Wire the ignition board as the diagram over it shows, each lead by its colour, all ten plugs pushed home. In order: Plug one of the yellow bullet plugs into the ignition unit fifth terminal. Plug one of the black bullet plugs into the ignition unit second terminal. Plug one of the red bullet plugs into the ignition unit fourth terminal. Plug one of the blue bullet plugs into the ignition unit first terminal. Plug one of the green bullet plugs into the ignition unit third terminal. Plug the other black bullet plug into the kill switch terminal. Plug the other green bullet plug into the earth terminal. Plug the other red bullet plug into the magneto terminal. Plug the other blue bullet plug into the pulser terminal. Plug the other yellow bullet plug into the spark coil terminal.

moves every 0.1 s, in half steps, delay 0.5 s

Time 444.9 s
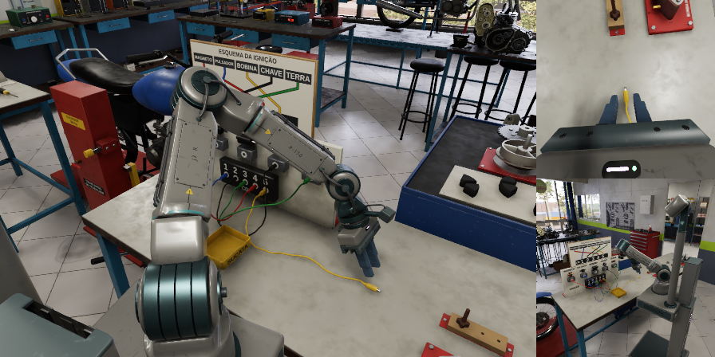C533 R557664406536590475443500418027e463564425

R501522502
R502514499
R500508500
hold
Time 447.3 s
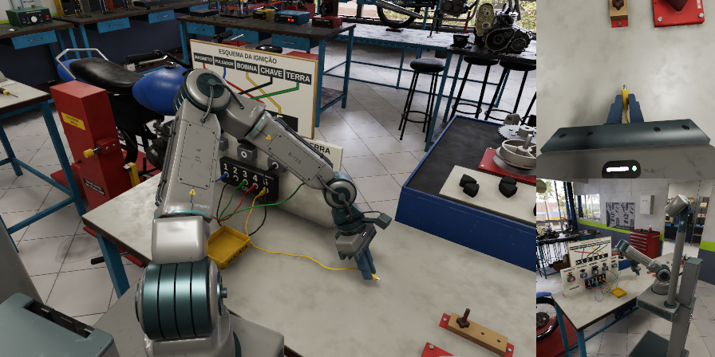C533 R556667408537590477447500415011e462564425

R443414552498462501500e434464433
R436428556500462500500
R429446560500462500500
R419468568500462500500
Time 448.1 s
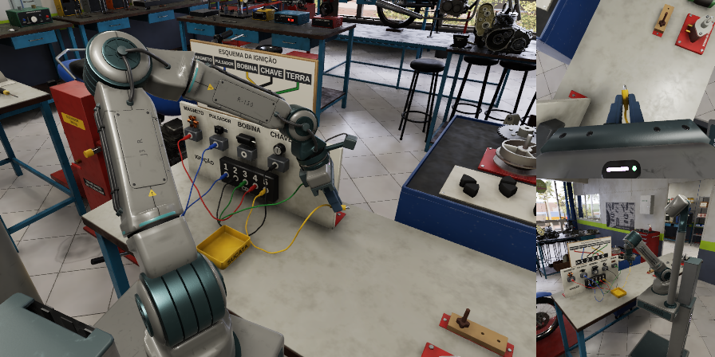C533 R533628428544590499496501400011e432541396

R405500579500464500500
R405500579501464502500e481502485
R405504579501462502500e484504490
R407508576500462500500
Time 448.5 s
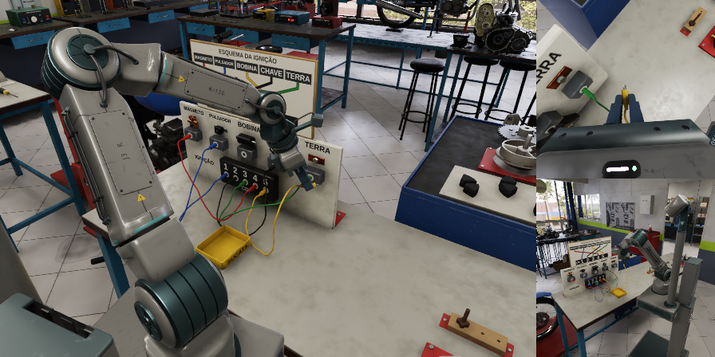C533 R515625442543590510523500403011e424539387

R406514574500462500500
R408524574500462500500
R414532574501462502500
R430534569501466502500
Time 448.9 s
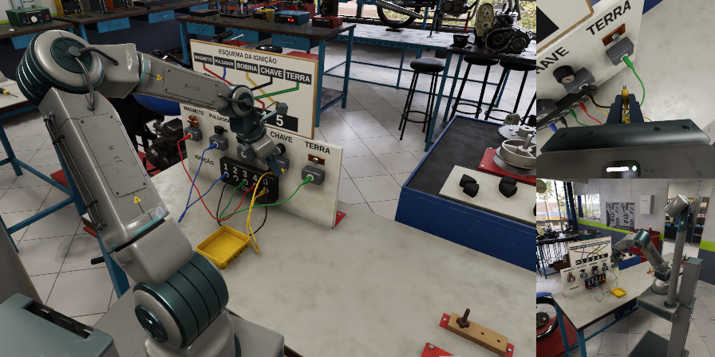C533 R498625456540590519544500410011e421539385

R451530562501470502500
R476522550500478500500
R496514541502484499500
R505508528500490500500
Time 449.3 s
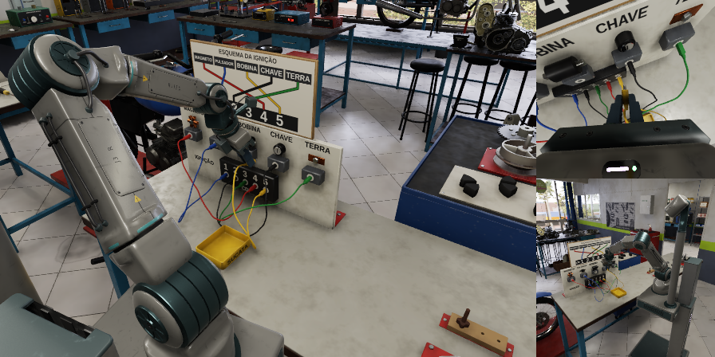C533 R479628471533590529566499425011e419541385

R507502517501494502500
R506500506
hold
hold
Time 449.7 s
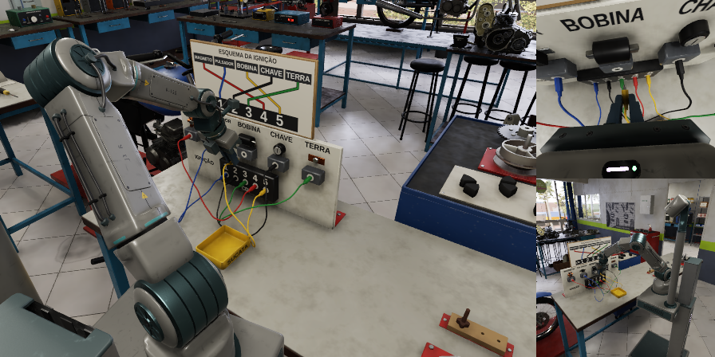C533 R468634485526590535581500441011e422544392

hold
hold
R503500501
R507500508
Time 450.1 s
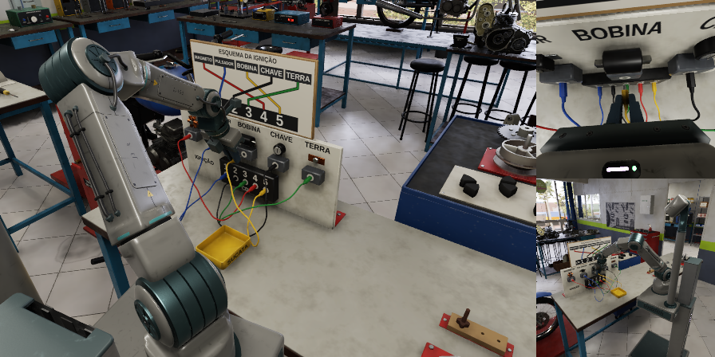C533 R469635488524590536583501444011e424544394

R514498517
R518498524
R518500524
R516500524
R516500522
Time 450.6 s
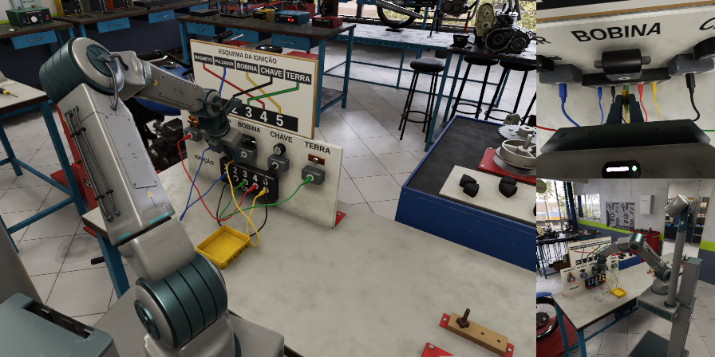C533 R470635489524590536583500444011e424544395

hold
hold
R511500515
R512500517
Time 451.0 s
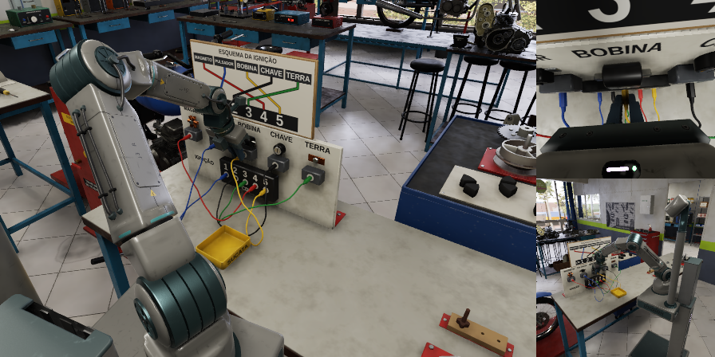C533 R472635492524590536583500444011e426546399

R514500519
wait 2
R509500510
R505500503
R501500497
R499500496
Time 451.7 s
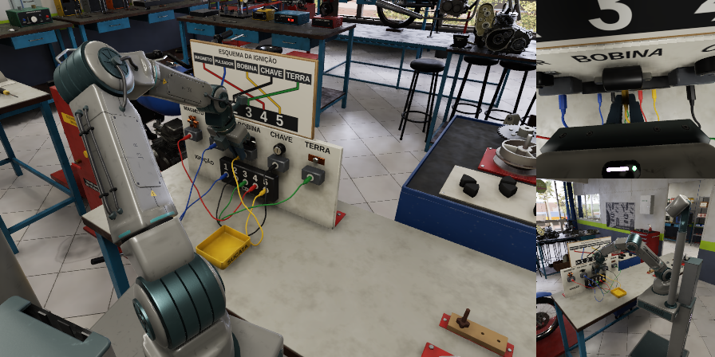C533 R472635492523591535583500444011e427546399

hold
hold
R501498496499500498513
hold
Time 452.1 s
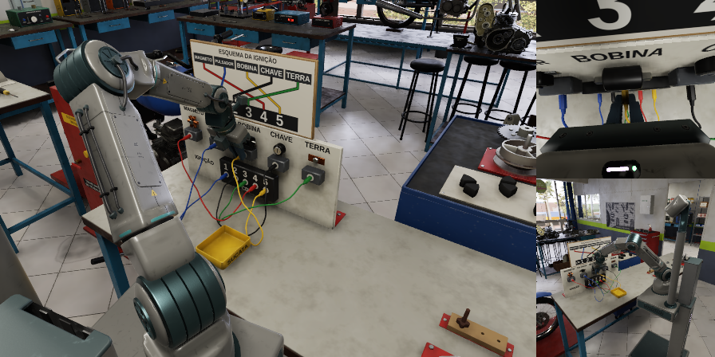C533 R472635492523591535583500445011e427545399

R499500498
hold
hold
R502498499
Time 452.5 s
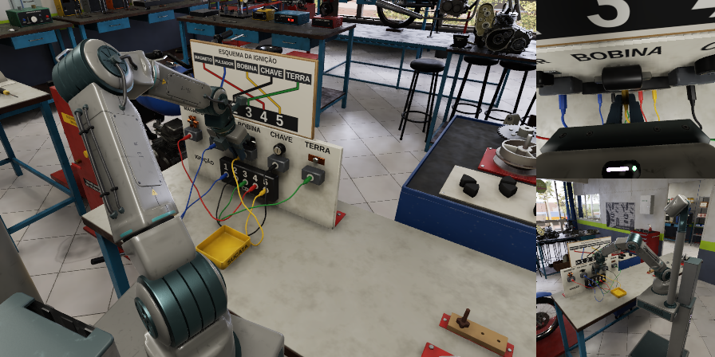C533 R472635492524590537583501444011e426545398

hold
hold
hold
R499494496500500500504
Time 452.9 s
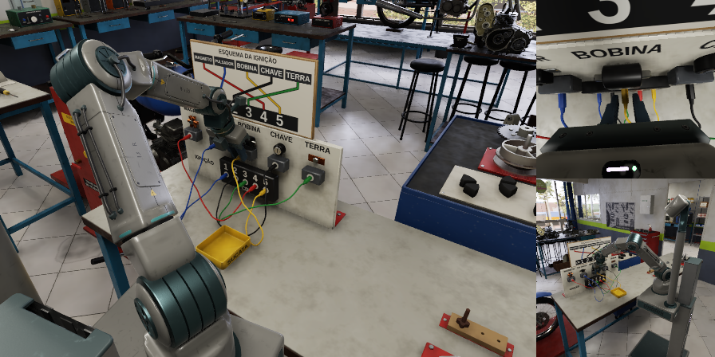C533 R472635492524590536583500445024e426545398

R498484492500500500511
R496470482501500502500
R501460470501500502507
R514458451499500504500
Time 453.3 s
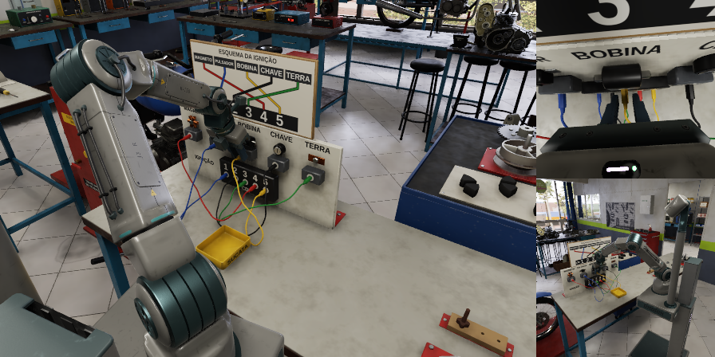C533 R472635492524590536583500445024e426545398

R528462436497498505507
R546470422496498508500
R558476412497498509507
R563480407495498512500e568448436
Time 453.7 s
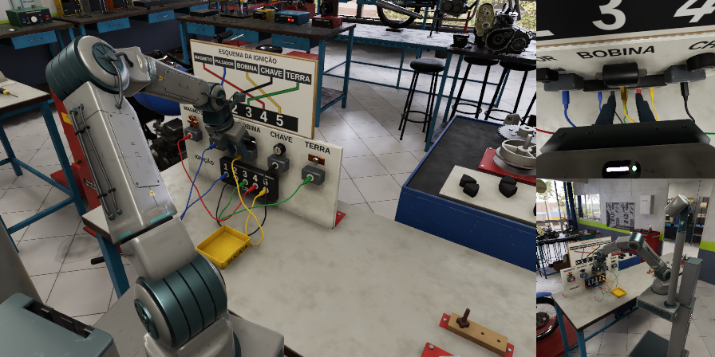C533 R472631489524590537583501445042e426543395

R562480407496496514507e572452435
R561482407495496516500e578458435
R562482407493496517505
R564480406494498514500
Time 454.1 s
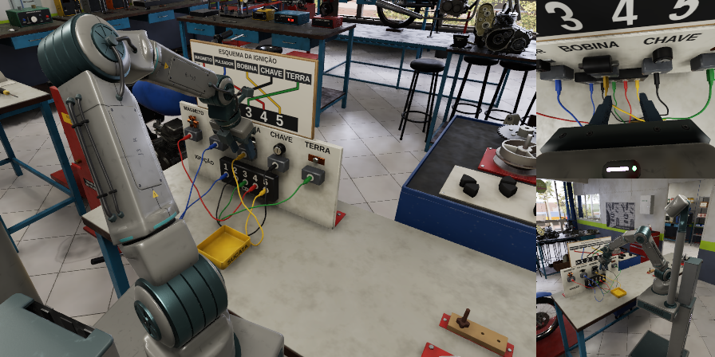C533 R479624476520591536584503445056e432534385

R563478408495498512500
R556480413496498508500
R556484419e631496385
R559484420500500500500e612508384
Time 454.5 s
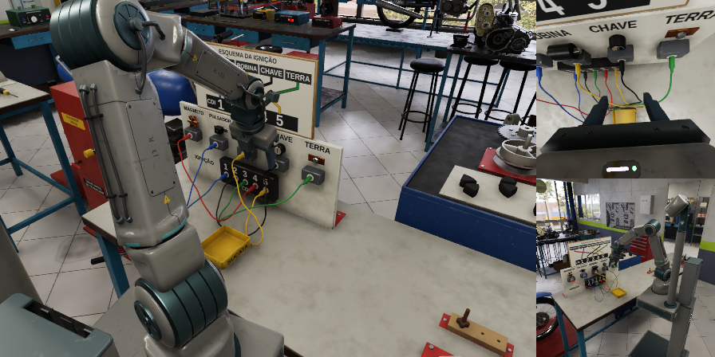C533 R491620457509594534585510448068e447524371

R566478416503502495500
R564478412503502491500
R568478411505504484500
R566480416508506479500
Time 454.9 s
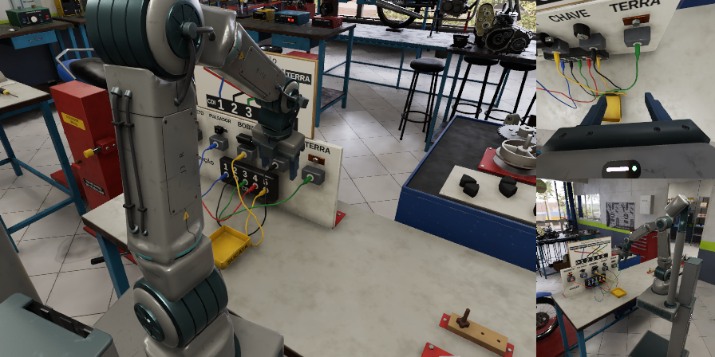C533 R503616439502595531585515449068e468518353

R560480424509506474500e483522409
R547484443505506477500e481518433
R532490462503504484500e482512457
R519496481501502491500
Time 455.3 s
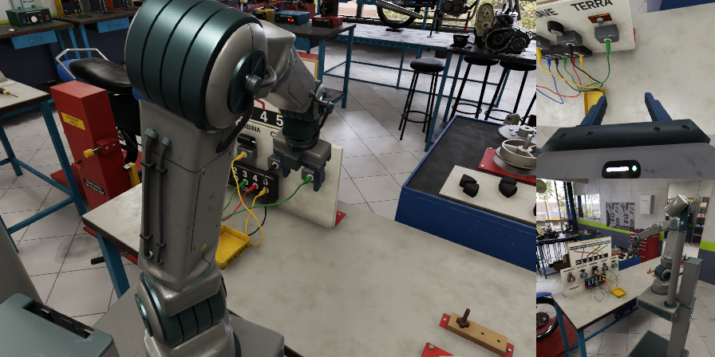C533 R519611420508594534584511448068e485522324

hold
hold
hold
hold
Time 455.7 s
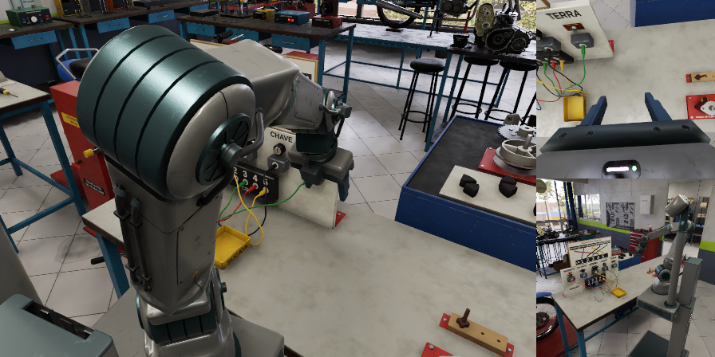C533 R528608408522590537583502445068e483525311

hold
hold
hold
hold
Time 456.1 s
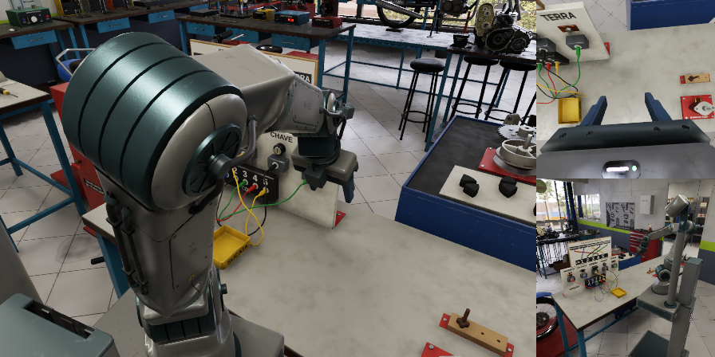C533 R529608406525589538583500445068e481526308

hold
hold
hold
hold
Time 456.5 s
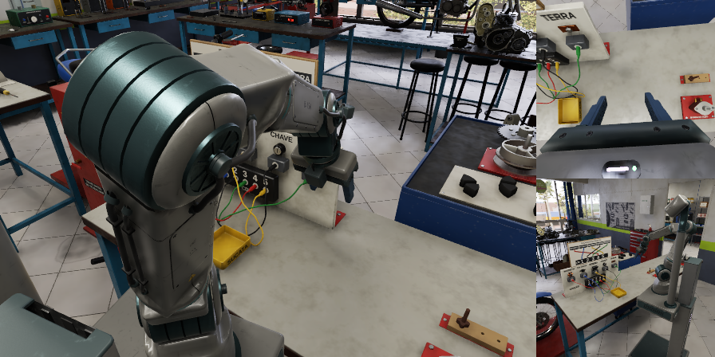C533 R529607406525589538583500445068e481526308

hold
hold
hold
hold
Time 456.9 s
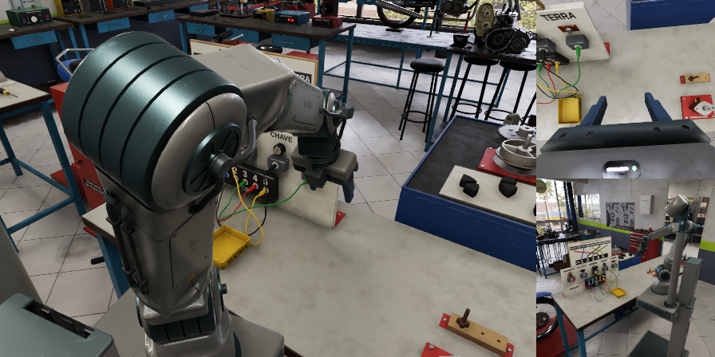C533 R529607406525589538583500445068e481526308

done
